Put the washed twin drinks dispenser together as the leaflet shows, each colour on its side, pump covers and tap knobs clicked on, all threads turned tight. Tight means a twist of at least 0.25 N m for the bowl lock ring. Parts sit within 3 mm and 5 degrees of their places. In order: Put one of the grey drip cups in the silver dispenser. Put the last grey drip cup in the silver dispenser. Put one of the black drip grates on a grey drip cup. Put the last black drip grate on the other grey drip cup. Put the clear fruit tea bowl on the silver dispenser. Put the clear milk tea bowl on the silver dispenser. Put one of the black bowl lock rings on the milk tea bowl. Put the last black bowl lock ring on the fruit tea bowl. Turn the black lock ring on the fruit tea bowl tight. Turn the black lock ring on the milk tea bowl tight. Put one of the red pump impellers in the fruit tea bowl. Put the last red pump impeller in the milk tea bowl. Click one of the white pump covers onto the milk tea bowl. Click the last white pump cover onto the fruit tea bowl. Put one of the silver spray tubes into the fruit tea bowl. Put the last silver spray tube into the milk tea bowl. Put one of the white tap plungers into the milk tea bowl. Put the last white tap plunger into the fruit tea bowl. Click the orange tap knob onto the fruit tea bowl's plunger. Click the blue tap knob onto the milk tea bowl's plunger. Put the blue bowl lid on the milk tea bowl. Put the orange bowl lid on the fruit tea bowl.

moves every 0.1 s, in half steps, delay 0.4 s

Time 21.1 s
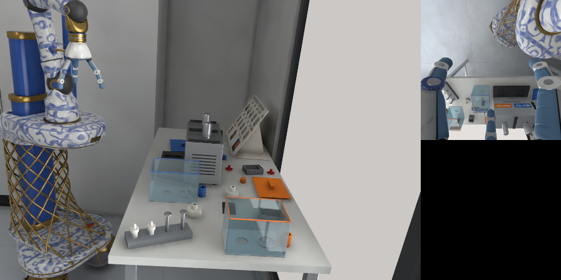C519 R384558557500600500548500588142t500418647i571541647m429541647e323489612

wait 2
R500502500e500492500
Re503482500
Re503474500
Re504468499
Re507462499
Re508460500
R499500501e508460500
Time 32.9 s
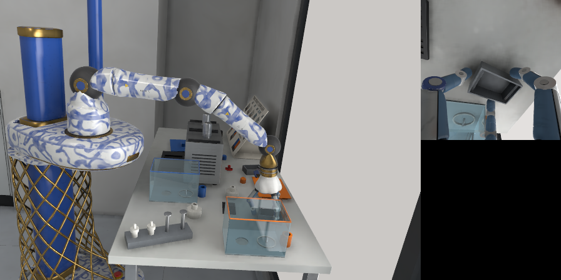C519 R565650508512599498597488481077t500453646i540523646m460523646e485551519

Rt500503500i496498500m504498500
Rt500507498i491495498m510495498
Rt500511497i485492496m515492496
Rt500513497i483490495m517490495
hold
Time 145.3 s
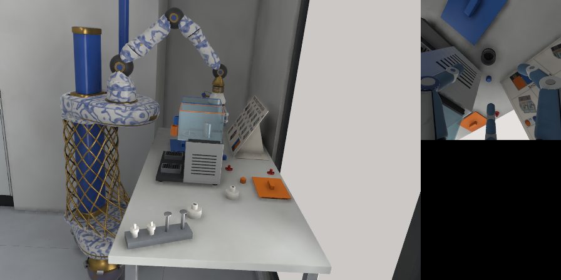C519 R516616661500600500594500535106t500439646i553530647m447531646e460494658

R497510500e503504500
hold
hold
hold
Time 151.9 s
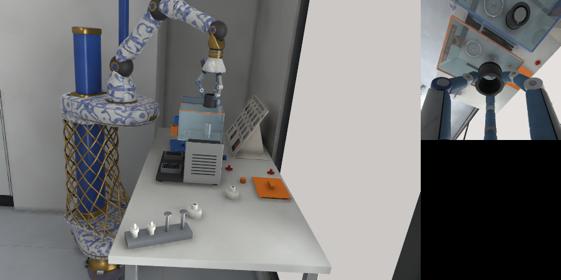C519 R508564584499600499600501503044t500467646i525513646m475513646e445485632

R499544501
R500526500
R500524500m524484487
R499532499
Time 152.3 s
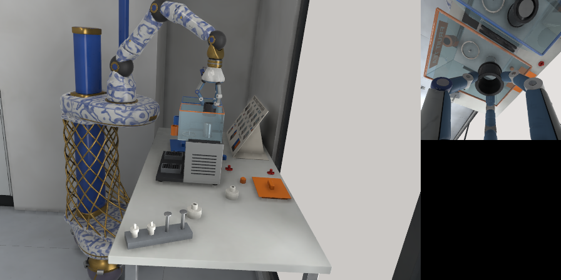C519 R508576584500600499600500502044t500467646i525513646m475513646e448487631

R497542500
R499544501
R500538500
R500530500
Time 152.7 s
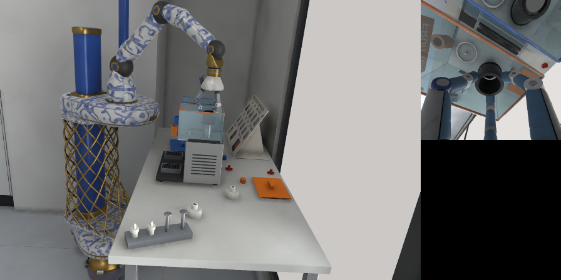C519 R508583585500600499600500502044t500467646i525513646m475513646e449489630

R500516500
R500506500
hold
hold
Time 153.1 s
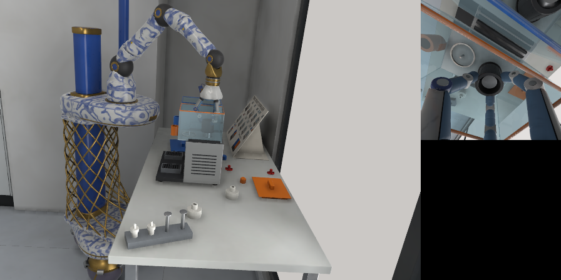C519 R508592584500600499600500502044t500467646i525513646m474513646e452492629

R499502501t500510497i487492495m513492495
Rt500501500i499500500m501500500
Rt500499500i501500500m499500500
Rt500499500i501500500m499500500
Rt500498500i502500500m499500500
Rt500497500i502501500m499501500
R500500500t500497500i503501500m498501500
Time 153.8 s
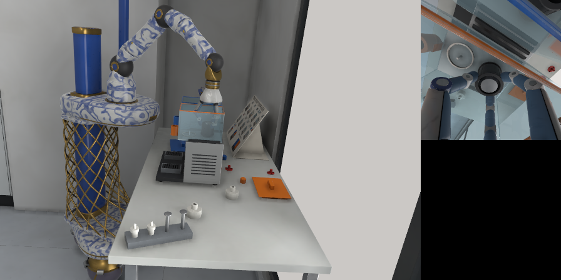C519 R508593584500600499600500502047t500466646i526514646m472514647e452492629

Rt500499500i502501500
Rt500502500m499501500
Rt500502500i503503500m497502500
R500494500
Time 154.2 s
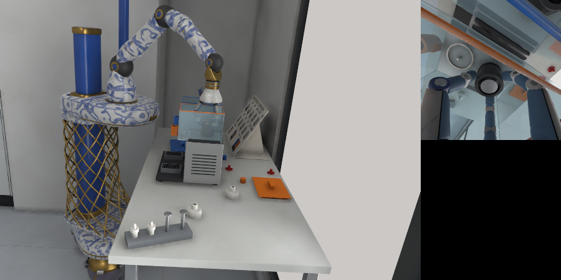C519 R508594585500600499600500502053t500462646i529515646m470515647e452492629

R500484500
R500460500i502501500
R500432500
R500414500
R500410500t500499500m500501500
R500426500
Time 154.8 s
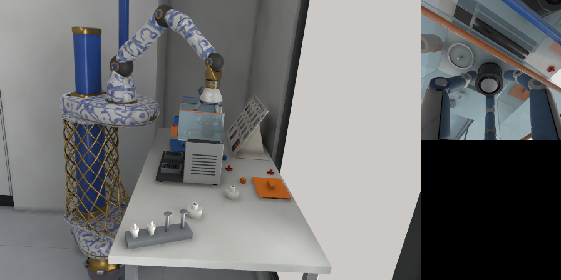C519 R508591584500600499600500502057t500464646i531518646m467517647e451491629

R503452500
R501476499t500499501i500501500m500501500
R500492500
hold
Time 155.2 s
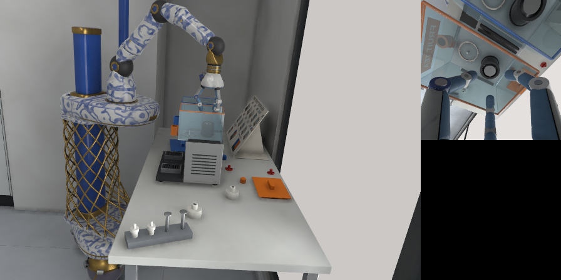C519 R508573584500600498600500502058t500464646i532518646m467518647e446486632

hold
R500500500
hold
hold
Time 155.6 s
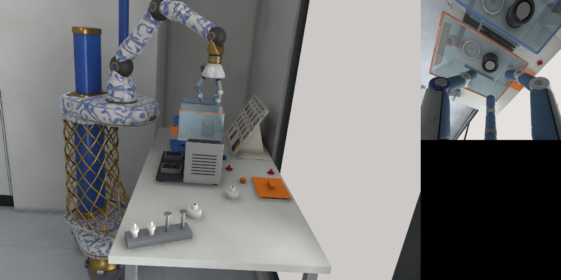C519 R508568585500600499600500502059t500462647i532519646m467518647e445485632

R506496500500500497500t500495500i505503500m496503500
R511492500500500492500t500489500i510505500m491506500
R521482499502500479500t500485500i513508500m487508500
R533476499502498465500t500483500i515509500m484509500
R538472499502498451500t500483500i516509500m484509500
R541472502502500442500t500482500i516509500m484509500
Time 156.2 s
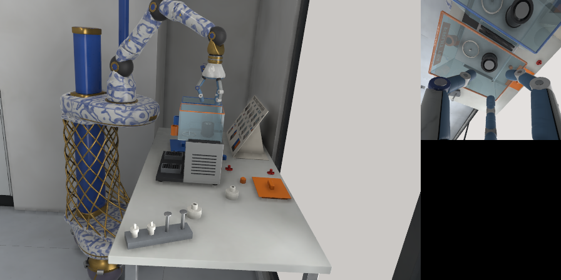C519 R509568585503600499600497502068t500457647i536521647m464521647e445485632

R540482501502500445500t500483500i516509500m484509500
R535496499501500452500t500483499i516509499m484509499
R528522498501500466500t500485497i515509496m485509496
R516542499500500480500t500486494i515509493m485508493
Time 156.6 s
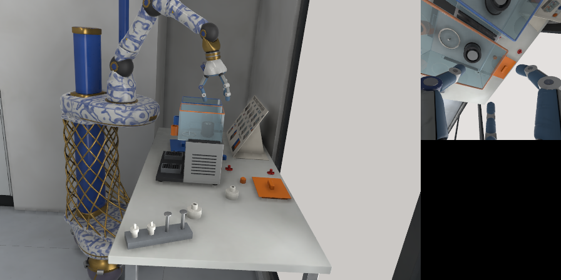C519 R518562585535594501594465503112t500435647i555532647m445532647e435480632

R507548499t500483490i515509490m485509490e512510486
R503540500t500480487i516509488m484509488
R500526503t500481486i516509488m484510488
R499512501m488507491
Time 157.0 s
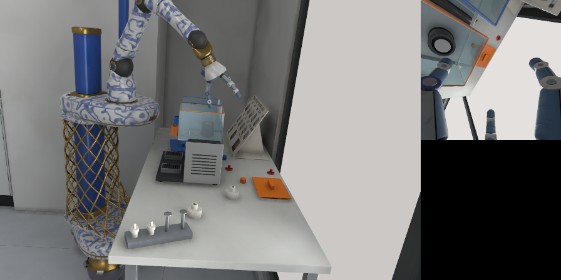C519 R525565585558582502582442503142t500415644i575543644m425543644e431479628

Rt500495495
R500502500i502501498
hold
hold
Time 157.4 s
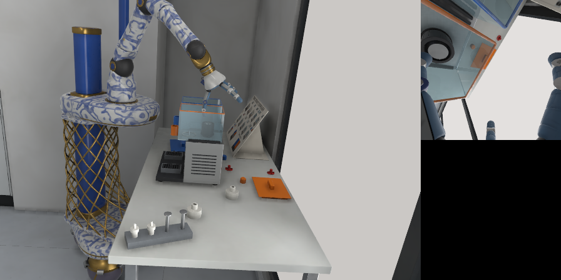C519 R526571585559581502581441502142t500392629i593554630m406554630e433480626

hold
R500504500
R500512500
R500524500
R500530500
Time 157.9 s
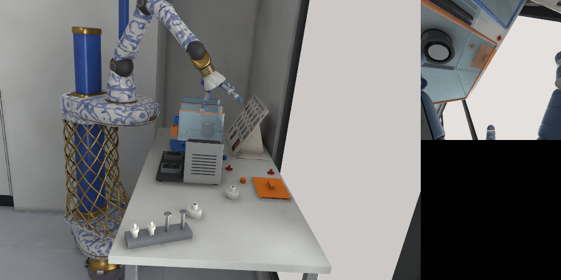C519 R526572585559581502581441502142t500391627i595555629m404556628e433480626

R500526500
R500518500
R499512501
R499508501
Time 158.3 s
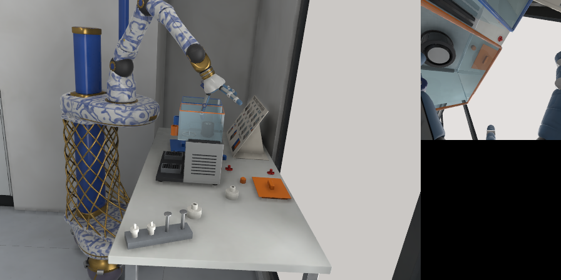C519 R526576585559581502581441502142t500391627i595555629m404556628e434482624

R501508507
R504506513
R508506520501502496500
R514506526t500498498
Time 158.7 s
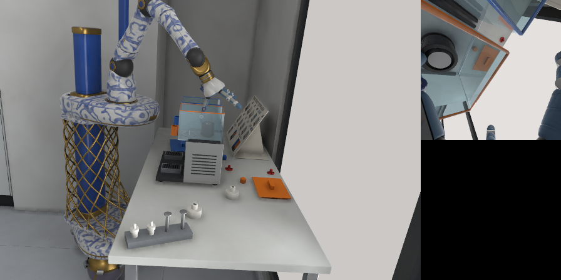C519 R526579585558582501582442503142t500392628i595555629m404556628e435482624

R525506526
R536506520
R544504508
R547504494
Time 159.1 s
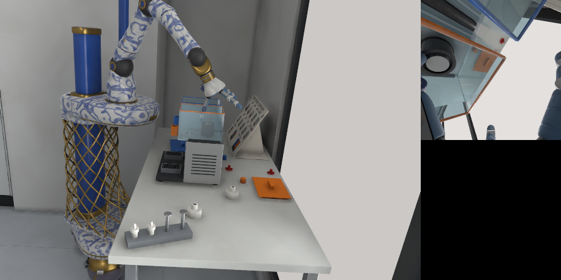C519 R527579588557582501582443502142t500391627i595555629m404556628e436482626

R541504477
R530502462
R514502454
R498504452496494496500
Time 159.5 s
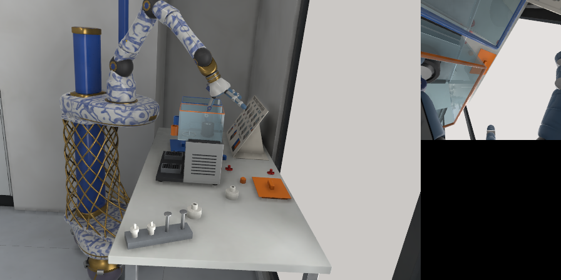C519 R534580592556583502583444500142t500390627i595555629m404556628e441485627

R484504460t500494496
R474504467t500492494
R464504480t500489492
R458506494t500487490
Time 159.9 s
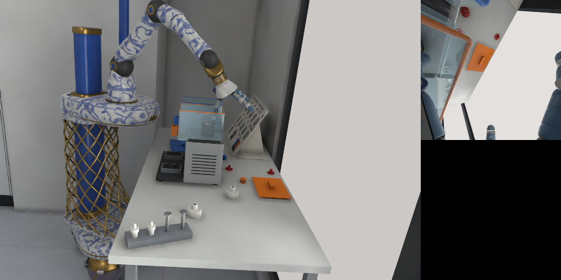C519 R538580584558582501582442500142t500397631i595555629m404556628e444488623

R456506512t500485488
R463504528t500488490
R475502538t500490491
R489504541
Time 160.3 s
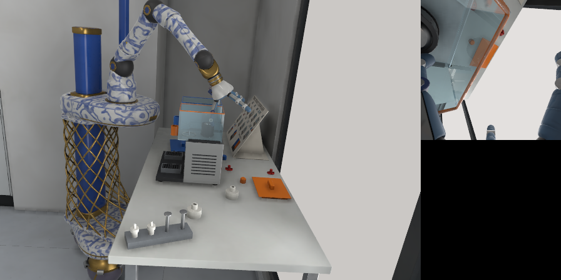C519 R532580578558581501581442504142t500395630i595555629m404556628e440487620

R505504543
R518502541t500495494
R531502534t500496494
R539504520t500497495
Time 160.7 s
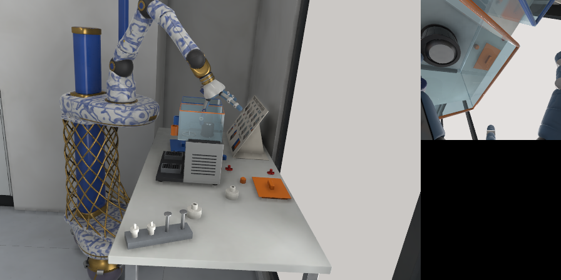C519 R525580584558582501582442504142t500388626i595555629m404556628e435483623

R544504505
R544504491
R540504475t500496494
R530504462
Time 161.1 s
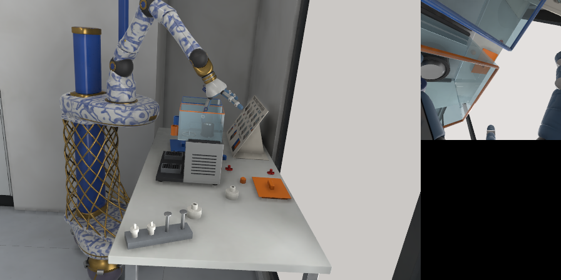C519 R530580591557582501582443502142t500390626i595555629m404556628e438483626

R514502454t500494494
R501504455
R496504470t500489491
hold
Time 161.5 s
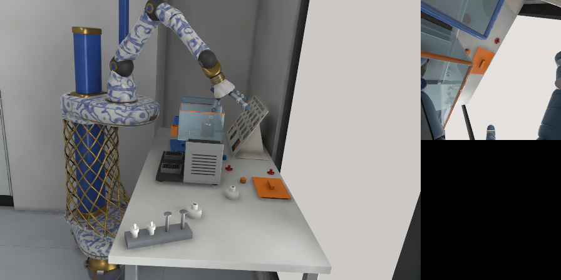C519 R538580589557582501582443499142t500394628i595555629m404556628e443487625

Rt500487490
Rt500487489
R494504497t500486488
R489504491t500486488
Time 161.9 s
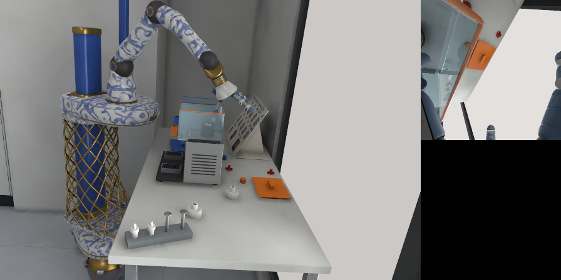C519 R538580583558582501581442501142t500396629i595555629m404556628e444489621

R483506486t500486487
R475506483
R468506487t500485487
R460506496
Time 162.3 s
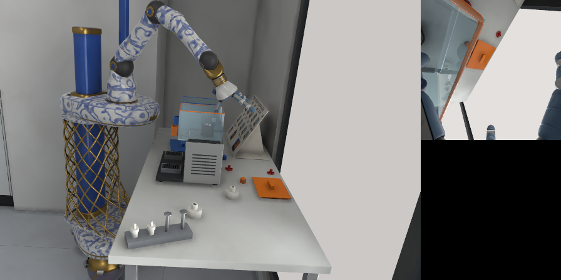C519 R538580582558581501581442502142t500395629i595555629m404556628e444489621

R459506509e479484504
R464504521
R471504531
R482502539
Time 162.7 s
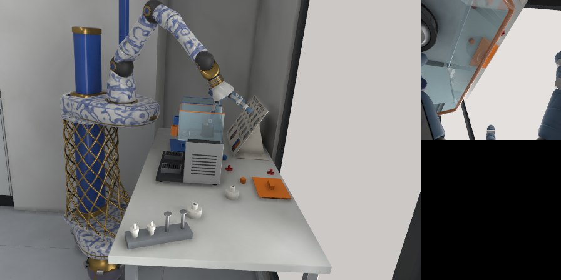C519 R532581578558581501581442504142t500390626i595555629m404556628e440488619

R496502542t500492491
R512502541
R522504537t500493492
R535504527t500494492
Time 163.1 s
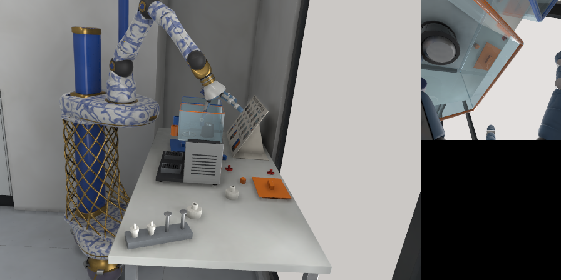C519 R526581583558582501581442504142t500388626i595555629m404556628e436484622

R544504513
R545502498t500494492
R543504484
R536502468t500493492
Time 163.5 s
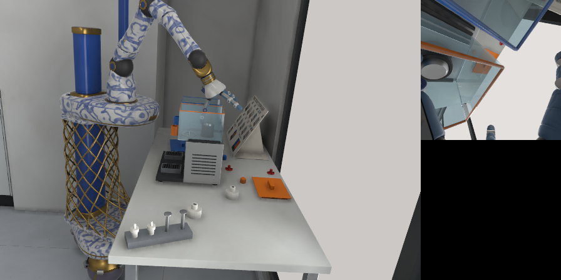C519 R528581591557582501582443502142t500389626i595555629m404556628e438483626

R522502457
R505504451
R489504455
R475504463t500488490
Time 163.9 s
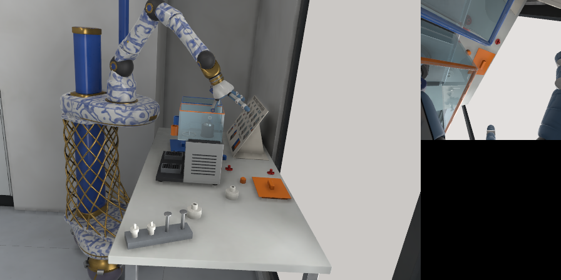C519 R537581590557582502582443499142t500392627i595555629m404556628e443487625

R464506471
R456506487t500485488
R453506503t500484487
R459504520
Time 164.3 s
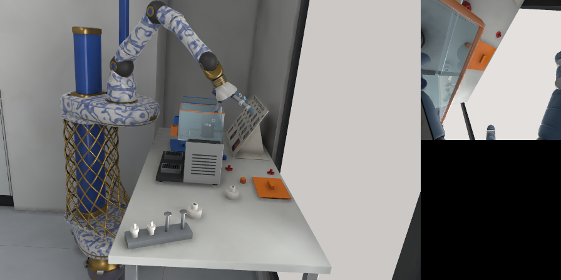C519 R537581581558581501581442501142t500397630i595555629m404556628e443489621

R463506533t500485487
R479504542
R494502545
R505502543
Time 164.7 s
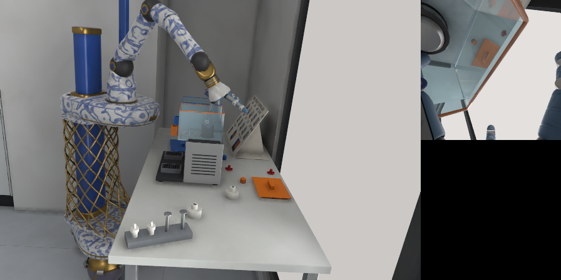C519 R529581579559581501581441505142t500391627i595555629m404556628e438486619

R514500531t500492491
R515492519t500493492
R510480507
R504458501t500493492
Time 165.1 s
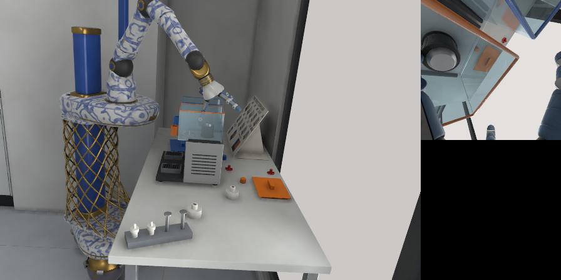C519 R525582586557582501582443504142t500389626i595555629m404556628e435483623

R501436499t500498497
R500420500t500500499
R500416500t500501500
R501432499t500499499
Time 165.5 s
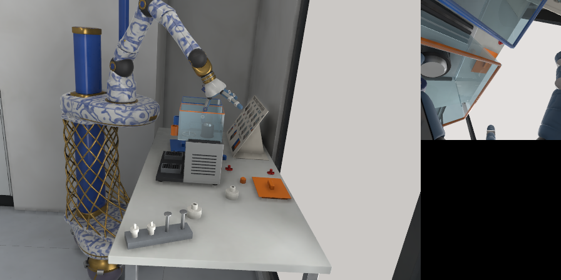C519 R527577589558581501581442502142t500390626i595555629m404556628e434481626

R501454499
R500478500
R500492500
hold
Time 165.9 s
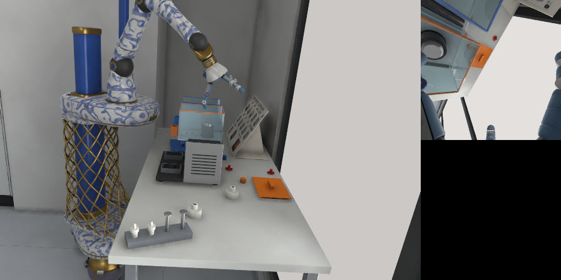C519 R527560589559581501581441502142t500392628i595555629m404556628e430477631

hold
R500498508
R498496518
R496490542
R496488568
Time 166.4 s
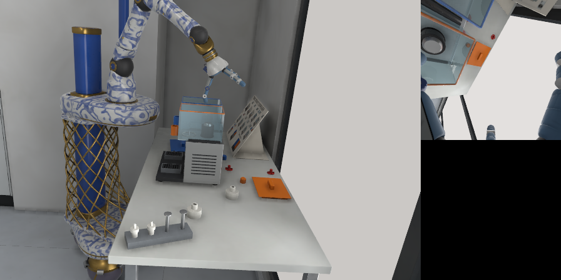C519 R527558589559581501581441502142t500392627i595555629m404556628e429477632

R494490592
R492498605
R493516599
R494532586
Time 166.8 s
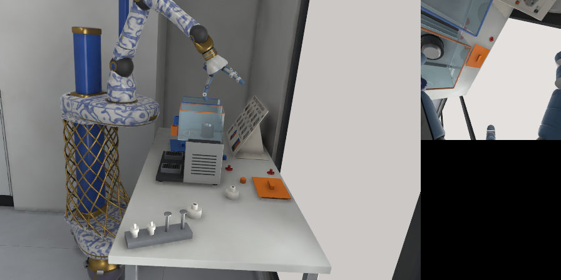C519 R526556598559581501581441502142t500392627i595555629m404556628e426474637

R496550557
R497560531
R498554513
R499540501
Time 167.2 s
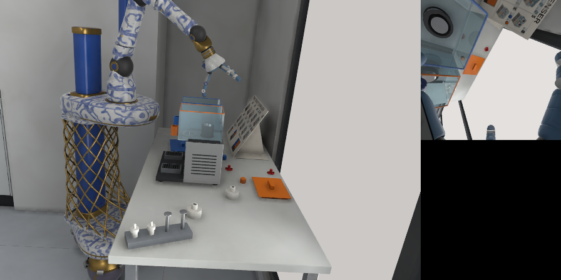C519 R525559619559581501581441502142t500392627i595555629m404556628e421471645

R499524499
R500510500
R500502500
hold
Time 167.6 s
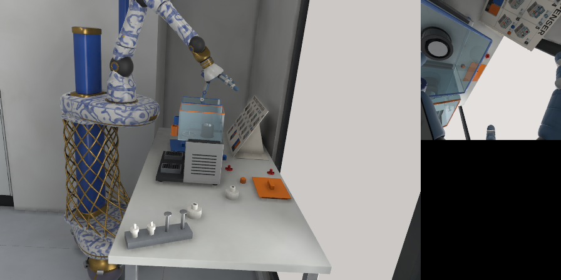C519 R525570623559581501581441502142t500392627i595555629m404556628e425473643

hold
hold
R500500500
hold
hold
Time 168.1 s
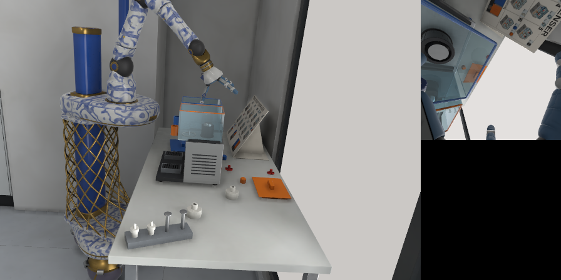C519 R525572623559581501581441502142t500392627i595555629m404556628e426473642

R500506500
R500512500
R499522501
R497530503
R499526501
R500516500e509504494
R500510500e507504499
R500506503e503502497
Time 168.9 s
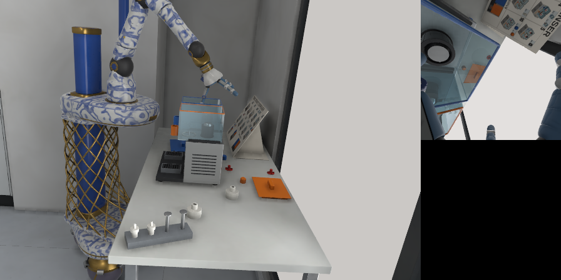C519 R525576623559581501581441502142t500392627i595555629m404556628e428474640

R501506507e501502499
R505504514t500498499e501500499
R511504523e503502500
R518502527t500496498e507502502
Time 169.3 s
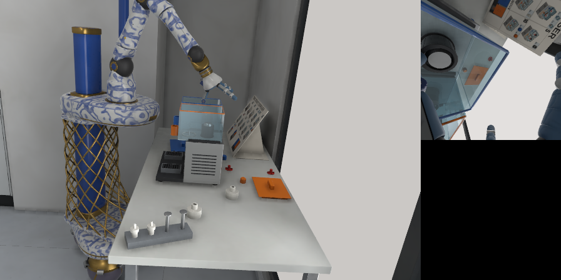C519 R524579623558581501581442502142t500392628i595555629m404556628e429475640

R528502526e514506503
R538502522e521508499
R542502512e524512496
R548502498e526514489
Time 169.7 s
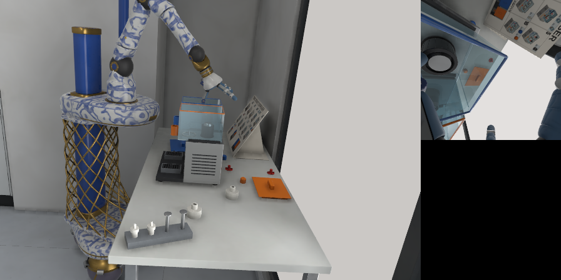C519 R525579625557582501582443503142t500392628i595555629m404556628e431475642

R546500481t500502501e523516478
R537500464e516514468
R521502452t500502500e508510462
R502504451t500499498e499506459
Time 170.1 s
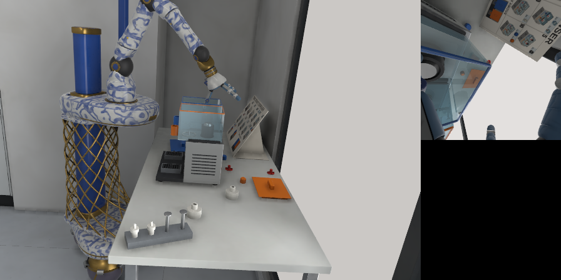C519 R531580630556583502583444501142t500388626i595555629m404556628e436477645

R487504460t500495495e488500462
R475502468t500492494e479496467
R465504481t500490493e472492474
R459504495t500487491e469490485
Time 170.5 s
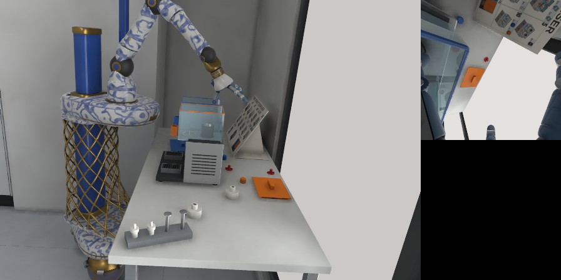C519 R537579623557582501582443499142t500397631i595555629m404556628e439479641

R459504512t500485489e469488494
R464504529t500487490e473486501
R475502538t500490491e479488507
R488504542e487492510
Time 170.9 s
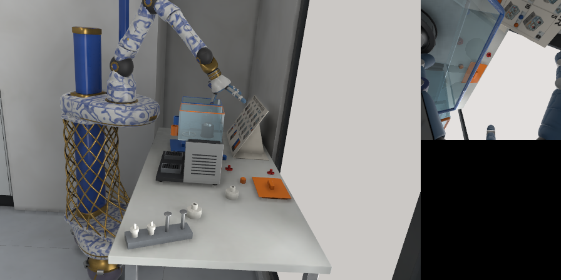C519 R532579616558581501581442502142t500399632i595555629m404556628e434478637

R504504541t500494493e498498510
R516502540t500495494e507500510
R531500532e517506509
R541500522t500495494e523510506
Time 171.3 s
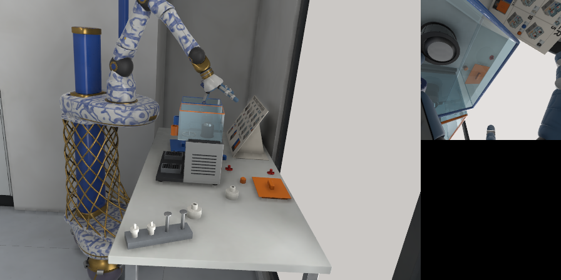C519 R525580621558582501581442504142t500389626i595555629m404556628e430475639

R547500508500500494500t500496494e527512499
R547500494
R543500475t500496495
R533500462
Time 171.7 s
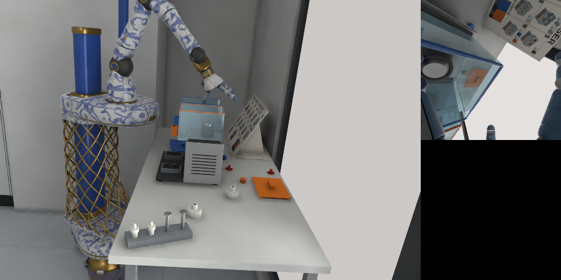C519 R527580629557582501582443502142t500389626i595555629m404556628e433476643

R515502455
R502502456t500491492
R496502473t500489490
R496502490t500488490
